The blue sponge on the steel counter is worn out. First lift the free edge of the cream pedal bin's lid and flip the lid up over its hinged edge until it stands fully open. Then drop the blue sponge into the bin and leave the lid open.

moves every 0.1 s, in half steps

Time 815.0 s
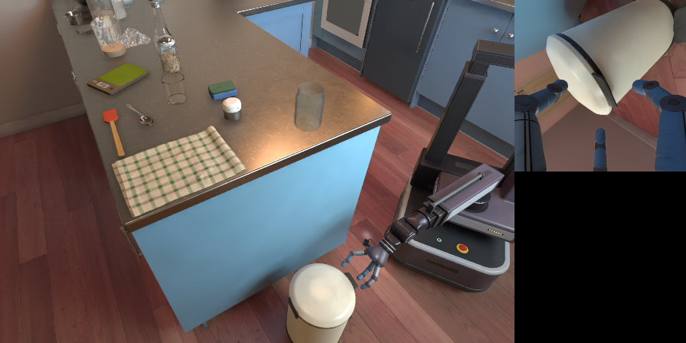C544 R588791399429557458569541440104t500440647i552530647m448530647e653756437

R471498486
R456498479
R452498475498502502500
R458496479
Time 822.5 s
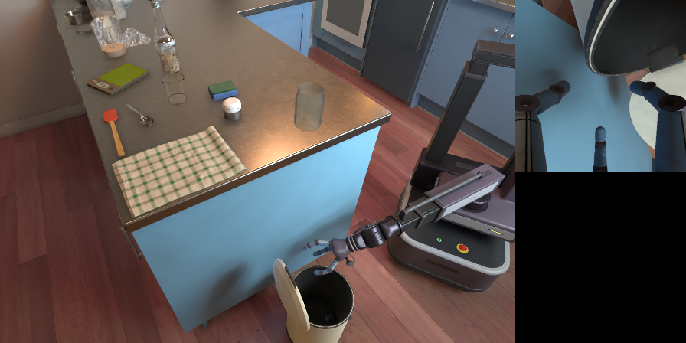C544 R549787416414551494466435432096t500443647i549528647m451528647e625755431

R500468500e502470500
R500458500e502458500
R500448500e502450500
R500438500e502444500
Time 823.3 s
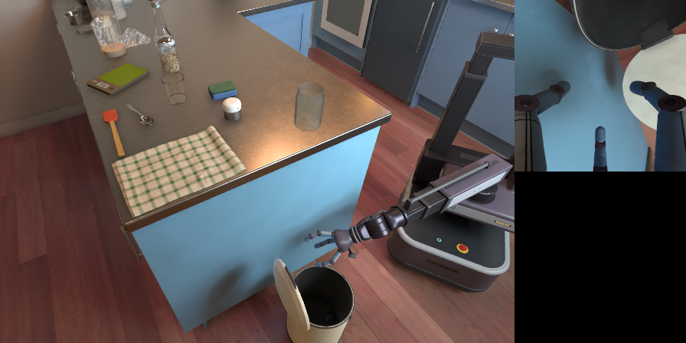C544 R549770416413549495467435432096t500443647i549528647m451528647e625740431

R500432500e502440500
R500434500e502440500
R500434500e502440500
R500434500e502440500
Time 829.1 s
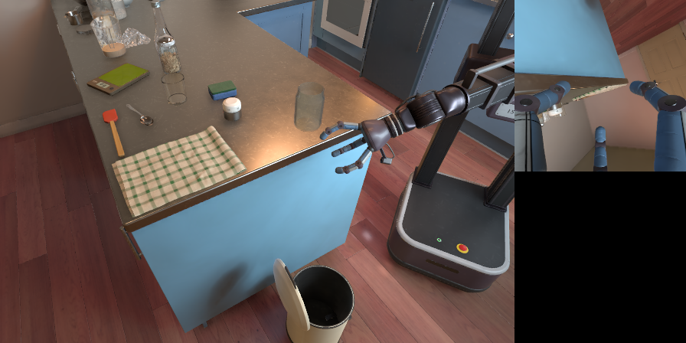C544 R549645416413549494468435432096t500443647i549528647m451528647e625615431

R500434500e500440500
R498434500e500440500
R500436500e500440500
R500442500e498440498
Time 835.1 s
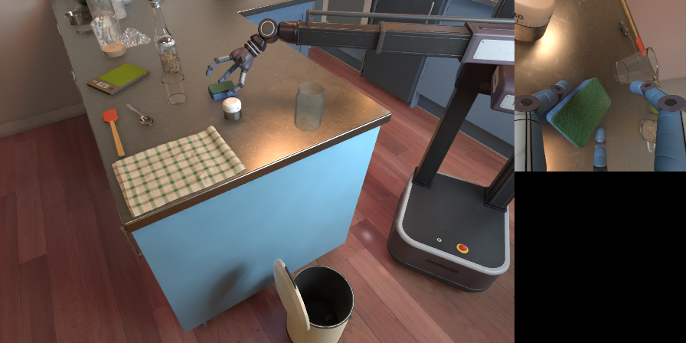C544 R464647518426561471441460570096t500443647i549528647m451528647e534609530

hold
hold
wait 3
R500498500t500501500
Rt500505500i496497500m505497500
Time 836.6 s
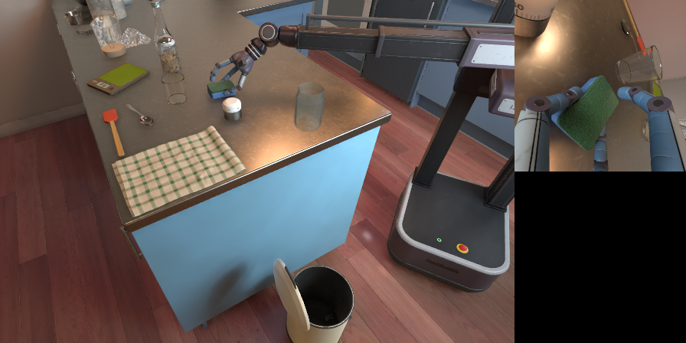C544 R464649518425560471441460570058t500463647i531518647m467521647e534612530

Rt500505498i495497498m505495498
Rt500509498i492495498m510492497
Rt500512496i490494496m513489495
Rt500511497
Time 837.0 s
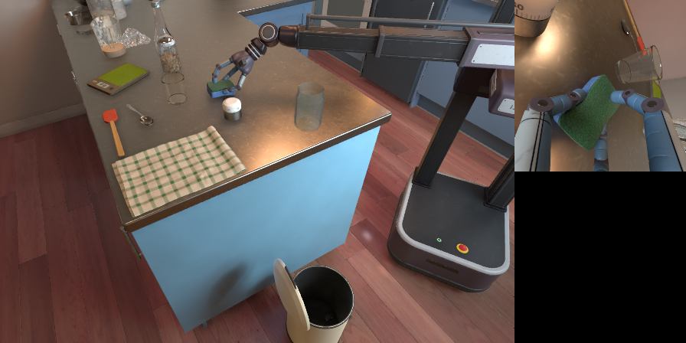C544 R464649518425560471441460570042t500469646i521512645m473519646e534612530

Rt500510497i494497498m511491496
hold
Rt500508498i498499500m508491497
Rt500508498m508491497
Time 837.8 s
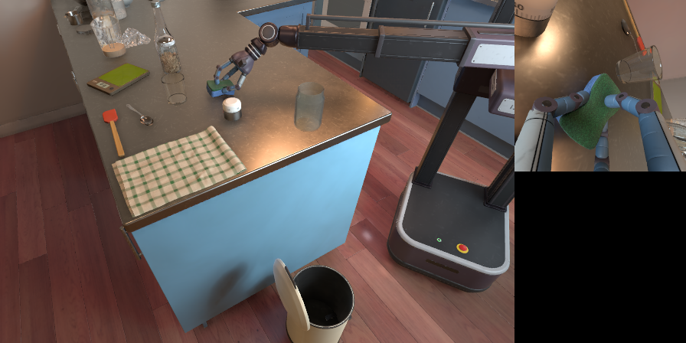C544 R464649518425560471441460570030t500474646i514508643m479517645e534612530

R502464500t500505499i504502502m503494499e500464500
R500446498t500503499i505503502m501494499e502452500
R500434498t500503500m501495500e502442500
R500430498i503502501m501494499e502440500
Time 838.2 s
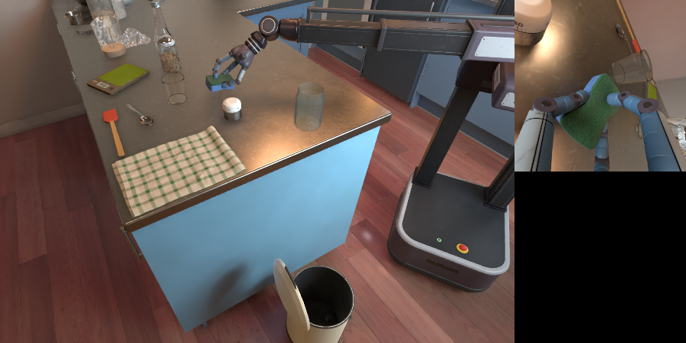C544 R464642517425559471441460570036t500472647i518510644m476519647e534605530

R500438500t500503499i503502501m502494499e500440500
R500454500t500504499m502494499e498450500
Rt500504499i502501501
R500490500t500504499
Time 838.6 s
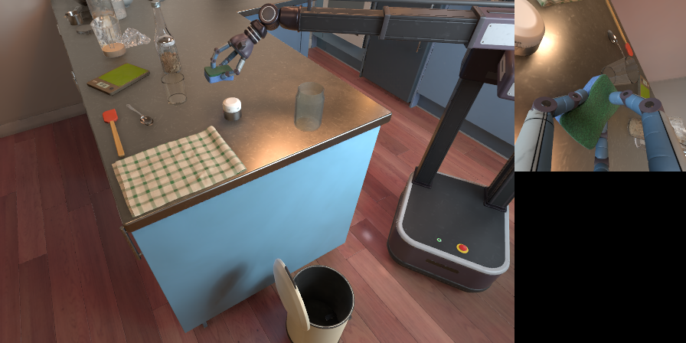C544 R464634517425560471441460570041t500470647i520512645m474519647e534597530

Rm503494499
hold
hold
R498490478498504506500t500505498i499499500m505493498
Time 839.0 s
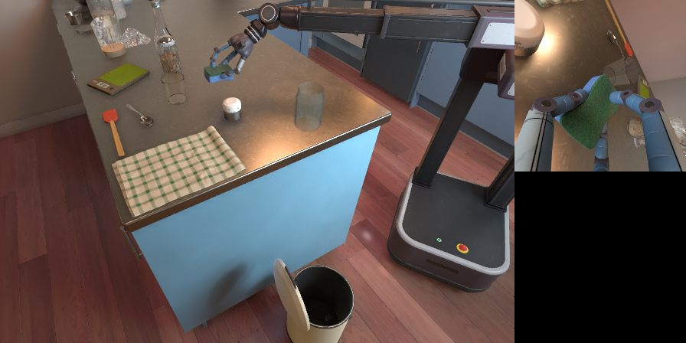C544 R464633518425560471441460570042t500470647i521512646m473519648e534597530

R499480452497510510500t500506498i498499499m506493497
R504470414495514516500t500507498m507492497
R512466389493516519500
R521466372493514519500i499499500
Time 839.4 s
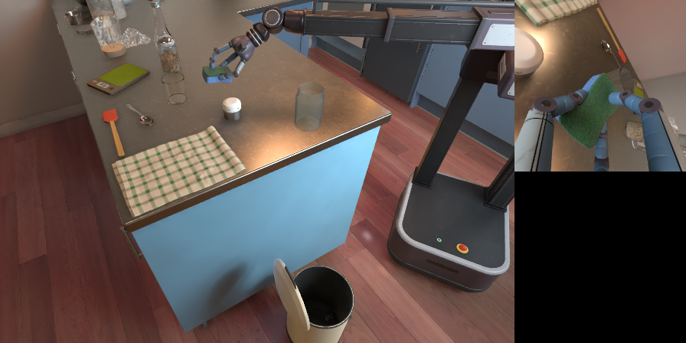C544 R464630507419554475448458574039t500471647i519511645m474519647e538597518

R531470368493512515500
R539476367493506513500
R545480367493504509500
R549486368494500506500
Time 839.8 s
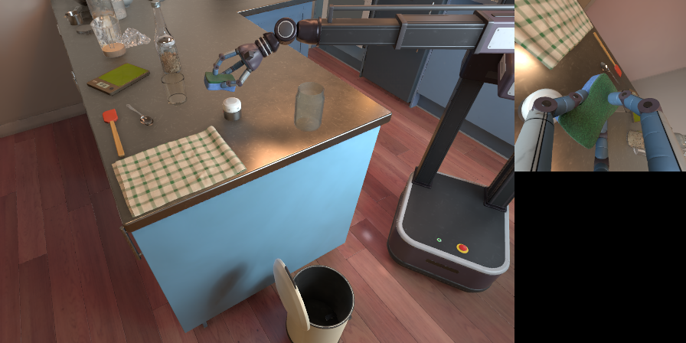C544 R469625486414546477456457579038t500471647i519511645m474519647e547597498

R553490370496498504500
R557494372498496502500
R561496373498494502500
R565498375498494500500
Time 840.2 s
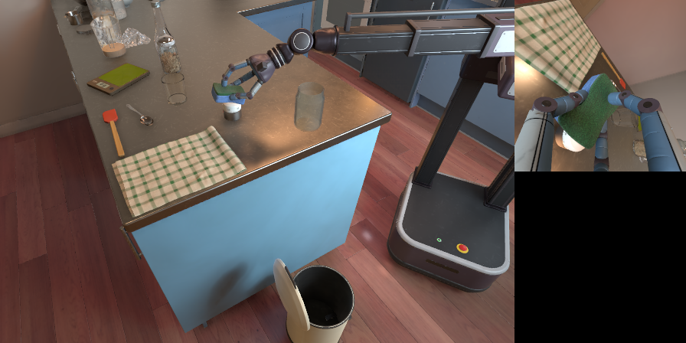C544 R478624464414544475456458579038t500471647i519511645m474519647e556597480

R568502379498492498500
R572504381500492498500
R574506383500490496500
R578508384502490496500
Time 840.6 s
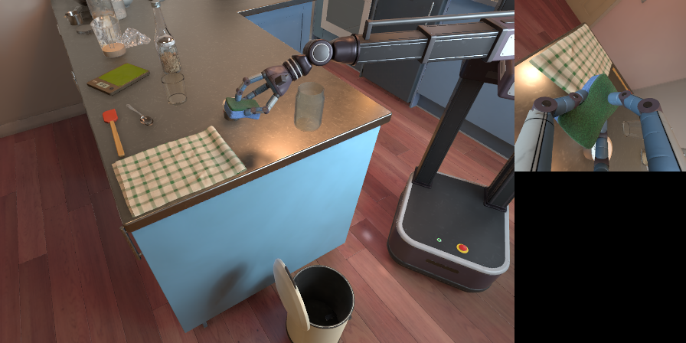C544 R489624445415545471452458577038t500471647i519511645m474519647e566597465

R582510388502490496500
R585510390504490494500
R589512392504490494500
R591512395504490494500
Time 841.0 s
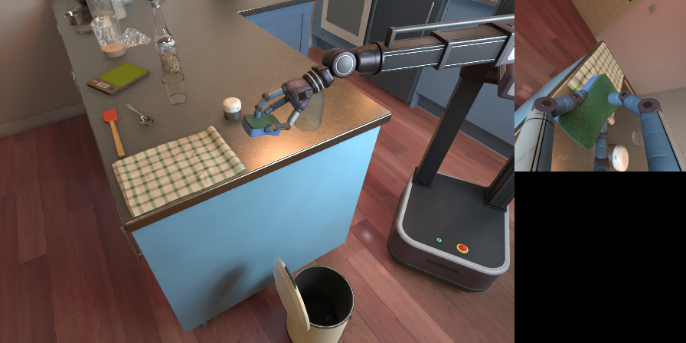C544 R503626426418548468447459574038t500471647i519511645m474519647e577597452

R595512399504490494500
R597512401504490494500
R601514403504490494500
R604514407506490494500
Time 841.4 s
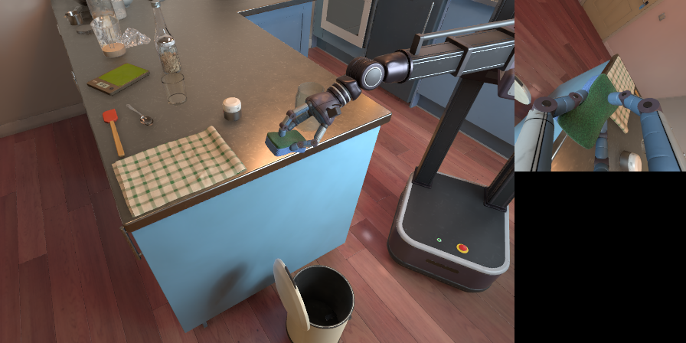C544 R518628410422551464441459570038t500471647i519511645m474519647e590597439

R606514410506490494500
R608512414506490494500
R611512418504492494500
R609510424504492494500
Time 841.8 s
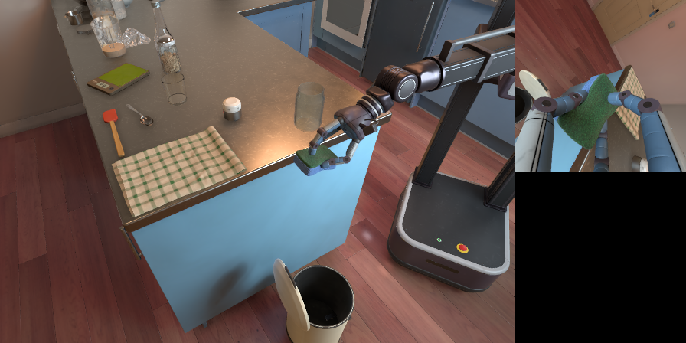C544 R536630395425555462437459565038t500471647i519511645m474519647e604597429

R604510433504492496500
R584508446
R565504459502494498500
R538502475
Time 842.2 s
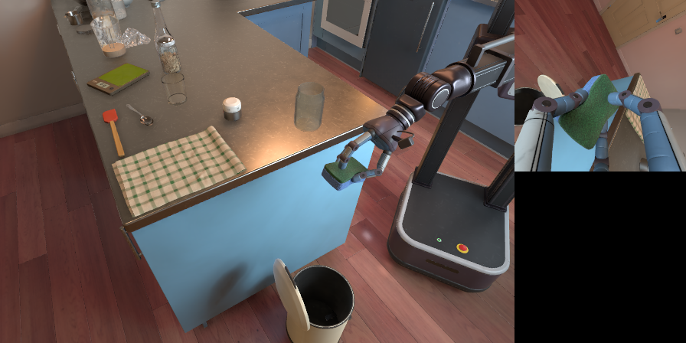C544 R551631386428557460433459562038t500471647i519511645m474519647e617597422

hold
hold
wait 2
R500502500
R500508500e502506498
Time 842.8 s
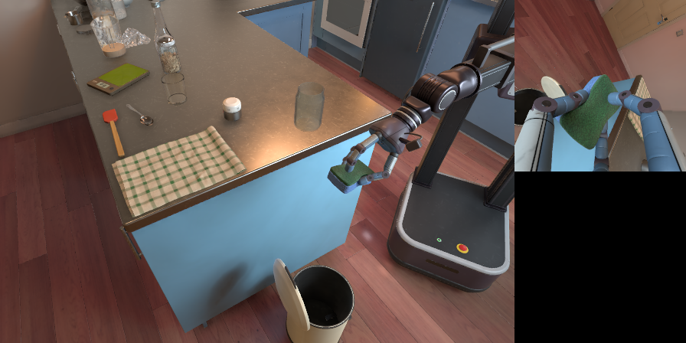C544 R553632384429557460433459562038t500471647i519511645m474519647e619597421

R500516500e502516498
R500528500e502528498
R500538500e502538498
R500548500e502548498
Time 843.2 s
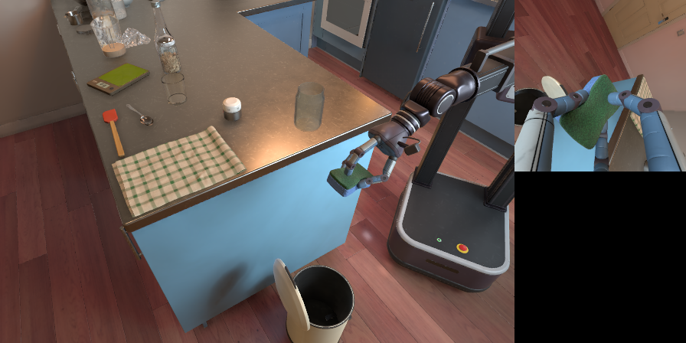C544 R553635384429557460433459562038t500471647i519511645m474519647e619600421

R500558500e500554496
R500568500e498558496
R500574500e496560494
R500572500e498560496
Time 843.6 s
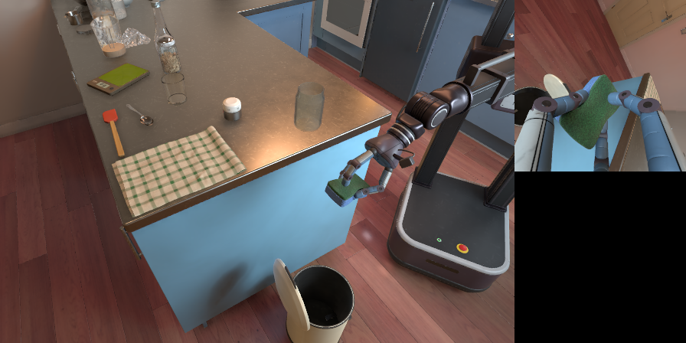C544 R553645384429558460432460562038t500471647i519511645m474519647e618609421

R500570500500500502500e498560496
R500566500e500560498
R500568500e500560498
R500568500e500560498
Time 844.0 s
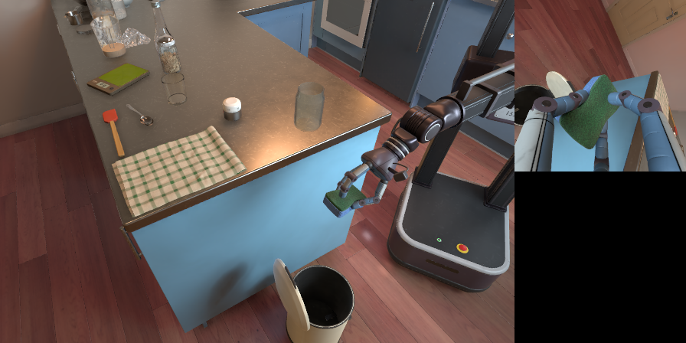C544 R553655384429559461432459561038t500471647i519511645m474519647e618619421

R500566500e500560498
R500566500e500560498
R500566500e500560498
R500566500e500560498
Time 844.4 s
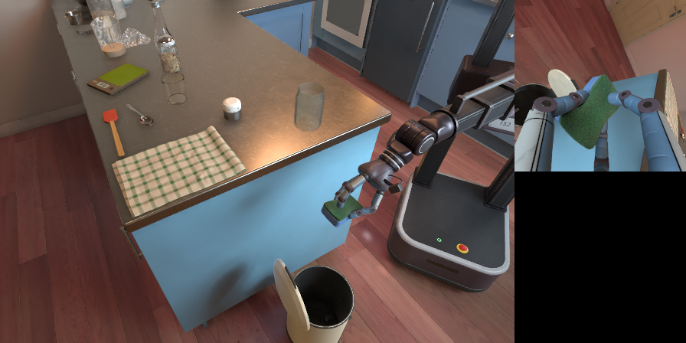C544 R553666384429559461432459561038t500471647i519511645m474519647e618629421

R500566500e500560498
R500566500e500560498
R500566500e500560498
R500566500e500560498
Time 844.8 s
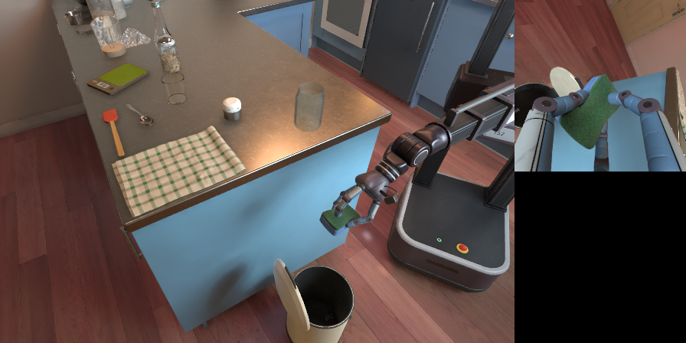C544 R553676384429559461432459561038t500471647i519511645m474519647e618639421

R500566500e500560500
R500568500e500560498
R500566500e500560500
R500566500e500560500
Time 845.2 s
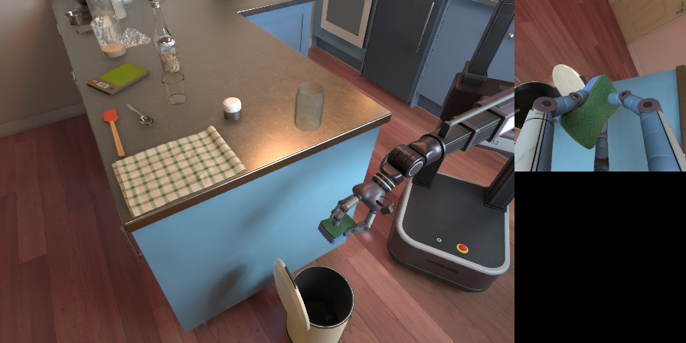C544 R553686384430559461432460561038t500471647i519511645m474519647e618649420

R500564500e500560500
R500564500e500560500
R500566500e500560498
R500566500e500560498
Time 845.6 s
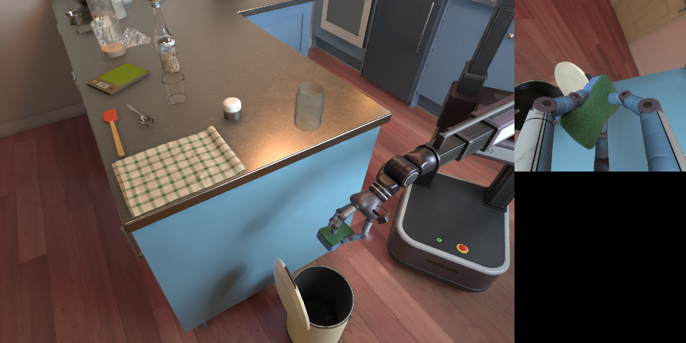C544 R553695384429559460432459561038t500471647i519511645m474519647e618659421

R500564500e500560500
R500560500e502560500
R500550500e504558502
R500540500e504546502
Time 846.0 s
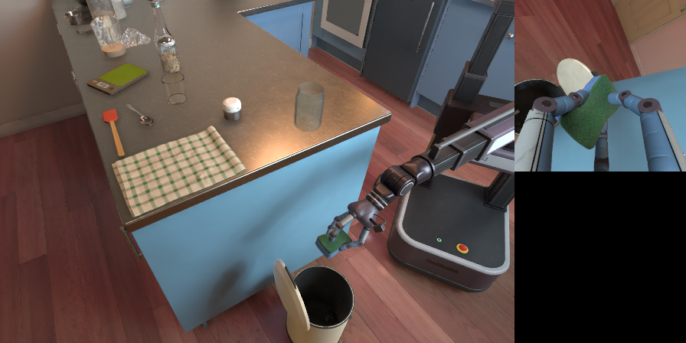C544 R553705384429558460432459561038t500471647i519511645m474519647e619669421

R500528500e502530500
hold
hold
hold
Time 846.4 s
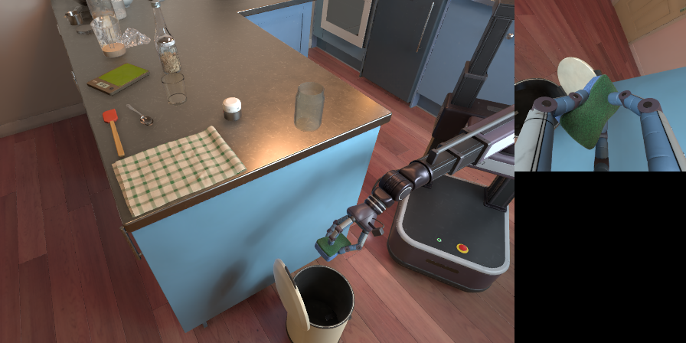C544 R553708384429557460433459562038t500471647i519511645m474519647e619673421

hold
R500502500
R500506500e500506500
R500514500e502516500
R500526500e502526500
R500536500e502538500
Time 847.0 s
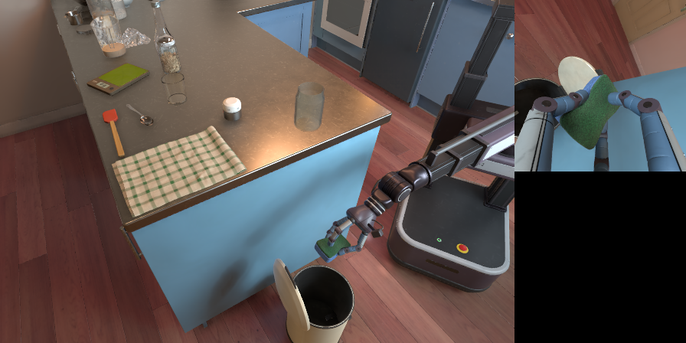C544 R553711384429557460433459562038t500471647i519511645m474519647e619675421

R500546500e500546500
R500556500e500552498
R500566500e498558498
R500572500e496560496
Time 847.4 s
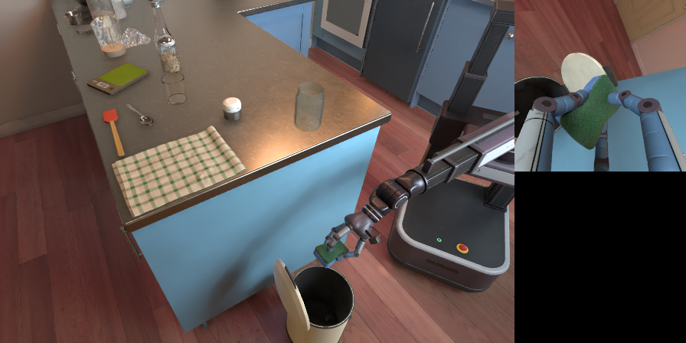C544 R553720384429558460432459561038t500471647i519511645m474519647e619683421

R500570500e498560498
R500568500e498560498
R500568500e498560498
R500566500e500560498
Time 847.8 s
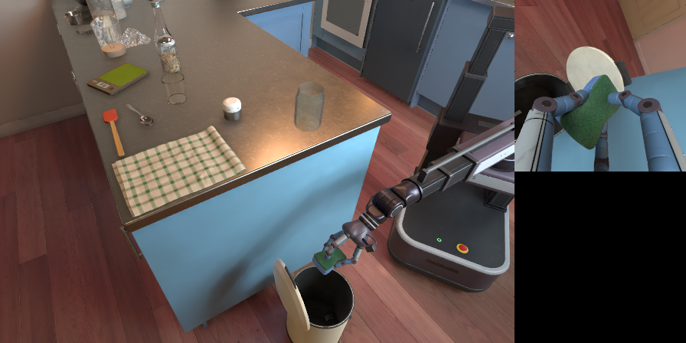C544 R553730384429559461432459561038t500471647i519511645m474519647e618693421

R500566500e500560498
R500564500e500560500
R500566500e500560500
R500566500e500560500
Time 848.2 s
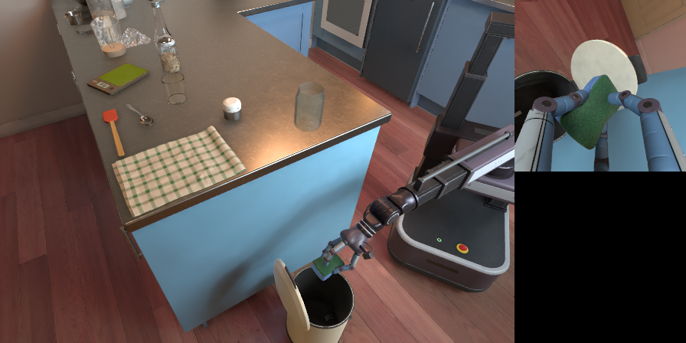C544 R553739384429559460432459561038t500471647i519511645m474519647e618703421

R500566500e500560498
R500566500e500560498
R500566500e500560498
R500566500e500560498
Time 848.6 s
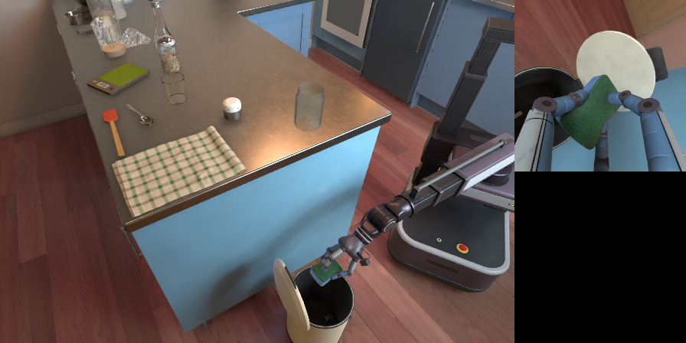C544 R553750384429559461432459561038t500471647i519511645m474519647e618713420

R500566500e500560500
R500564500e500560500
R500566500e500560498
R500564500e500560500
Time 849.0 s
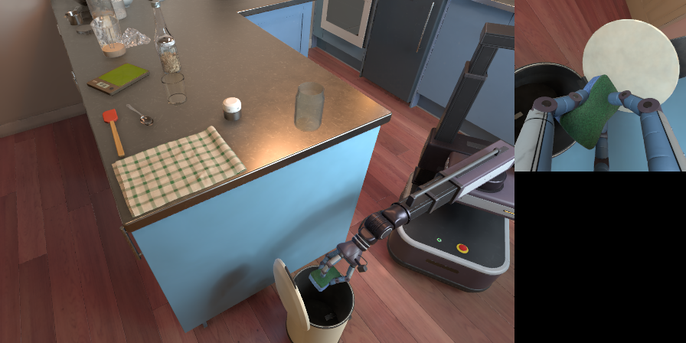C544 R553760384429559460432459561038t500471647i519511645m474519647e618723421

R500566500e500560498
R500566500e500560500
R500566500e500560498
R500566500e500560500
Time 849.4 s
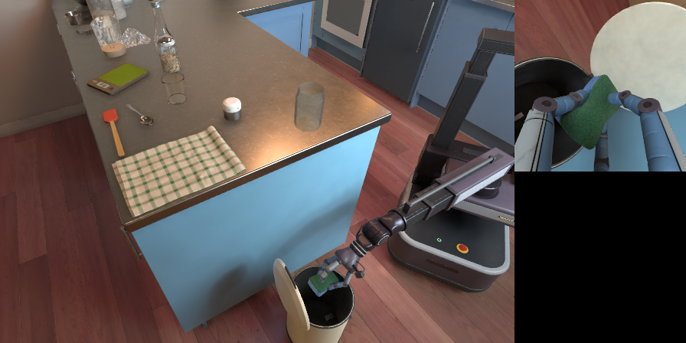C544 R553770384429559460432459561038t500471647i519511645m474519647e618733421

R500566500e500560500
R500564500e500560500
R500560500e502560500
R500552500e504560502
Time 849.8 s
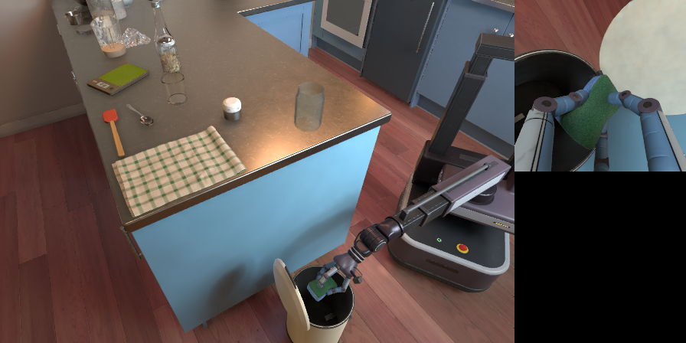C544 R553780384429558460432459561038t500471647i519511645m474519647e618743421

R500544500e504548502
R500532500e502534500
R500518500e502520500
hold
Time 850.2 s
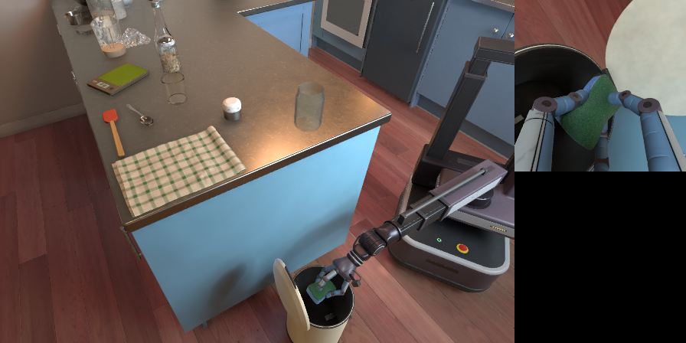C544 R553785384428557460433459562038t500471647i519511645m474519647e619750421

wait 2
Rm505493498
Rt500498500i507504502m499497500
Rt500484500i519511502m487504500
Rt500476499i527516501m480508499
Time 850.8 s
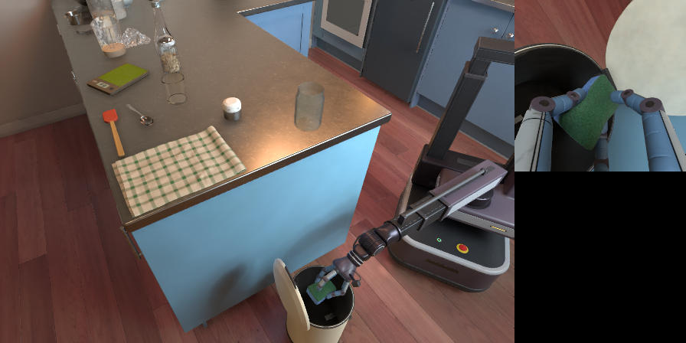C544 R553785384428557460433459562052t500464648i526515647m469521648e619750421

Rt500479499i522513500m482507499
Rm488505499
Rt500496500m495502500
Rm499501500
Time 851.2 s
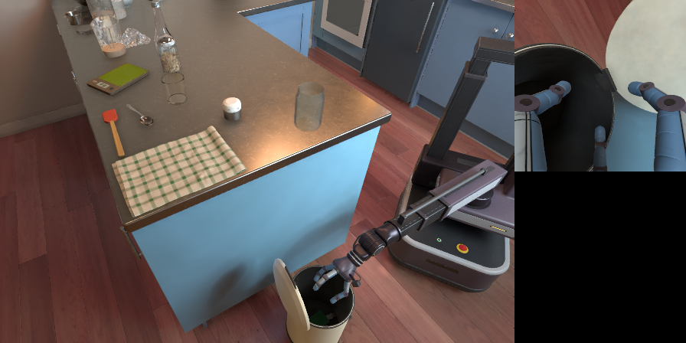C544 R553785384428557460433459562094t500444647i547527647m452527647e619750421

R502498502t500501500
R515492509496500504500
R529482518495500510500
R552468528491500517500
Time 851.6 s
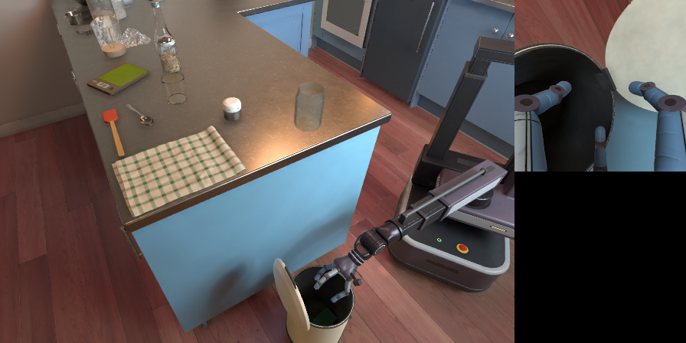C544 R555784385428556459433459562094t500445647i547527647m452528647e621750422

R567456537488500523500
R577450543486500525500
R579448545486500525500
R569456539487500521500
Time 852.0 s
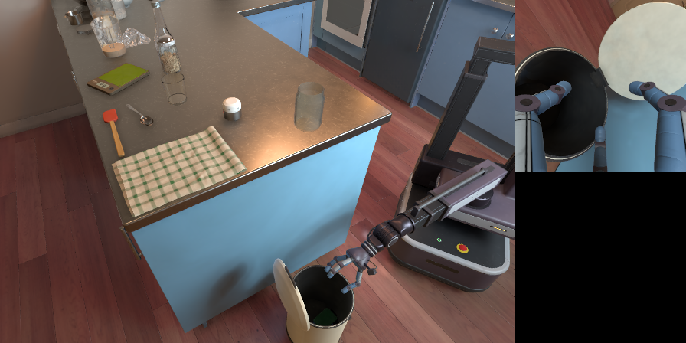C544 R566776391421543456439455565094t500445647i547527647m452528647e636750430

R554466530491500517500
R533478518
hold
R504496502498500502500
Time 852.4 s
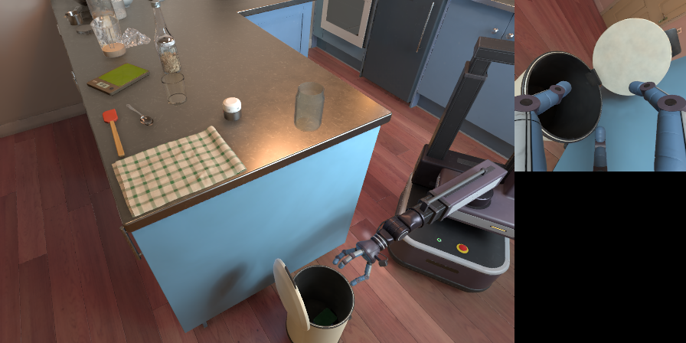C544 R573772395418536454442453567094t500445647i547527647m452528647e645750435

hold
hold
hold
hold
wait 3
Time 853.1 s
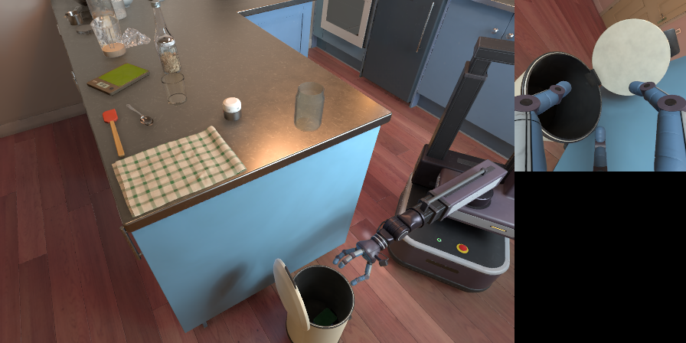C544 R573772395418535454442453567094t500445647i547527647m452528647e645750435

hold
hold
hold
hold
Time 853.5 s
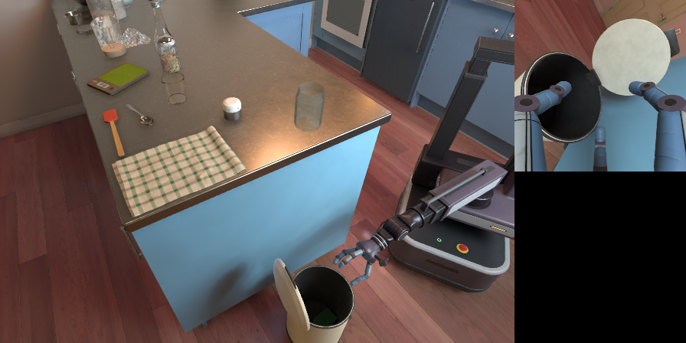C544 R573772395418535454442453567094t500445647i547527647m452528647e645750435

hold
hold
hold
hold
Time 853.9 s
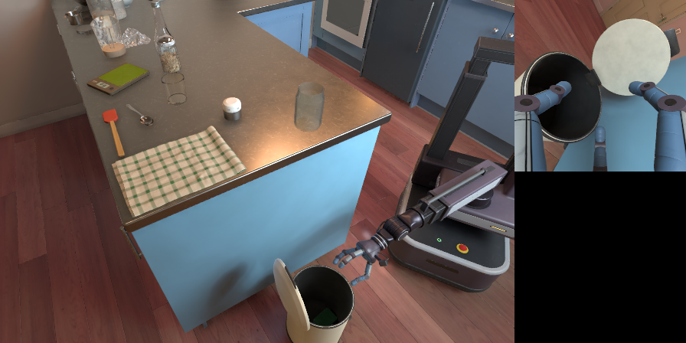C544 R573772395418535454442453567094t500445647i547527647m452528647e645750435

done
